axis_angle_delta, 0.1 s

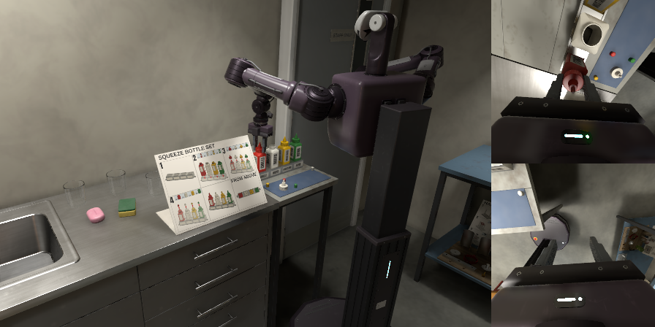R 402 -239 207, 0 0 -100, 26 -97 0, 64. L 479 243 154, 0 0 -100, -87 -50 0, 38. Base. Camera -947 912 751, 85 -36 -39, -38 -92 1

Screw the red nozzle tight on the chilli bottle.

right position: 0.0 0.0 0.0
left position: 0.0 0.0 -0.1; rotation: 0.00 0.00 -1.00 20.2; gripper: 2.8
base: 0.0 0.0 0.0
